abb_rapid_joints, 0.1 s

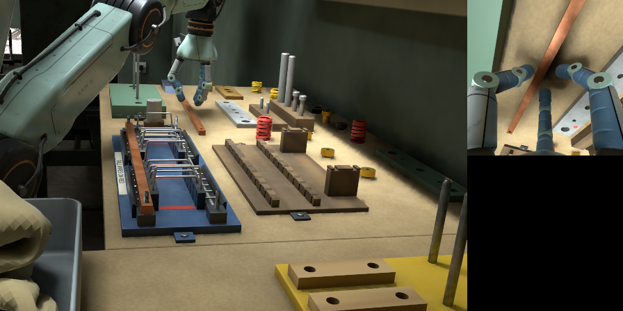R joints -59 46 34 -9 95 64, 364 540 38, -7 1 -100, 99 -11 -7, 33, tips 0 -25 146, 21 12 147, -21 12 147. Torso joints 21. Base. Camera 131 -752 304, 25 92 -30, 97 -24 7
MoveAbsJ [-59.1,45.7,33.7,-8.6,95.0,64.5], vmax, fine, tool0;
g_MoveTo 33.0;
Set_thumb [0.0,-24.9,146.2];
Set_index [21.1,12.1,146.9];
Set_middle [-21.1,12.2,146.7];
Set_torso [20.7];
Set_base [0.0,0.0,0.0];

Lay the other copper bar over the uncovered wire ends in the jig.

MoveAbsJ [-58.9,45.5,36.4,-8.7,92.8,60.2], vmax, fine, tool0;
g_MoveTo 33.1;
Set_thumb [0.0,-24.7,146.1];
Set_index [21.0,12.0,147.0];
Set_middle [-21.5,12.6,146.0];
Set_base [-0.2,0.2,0.0];
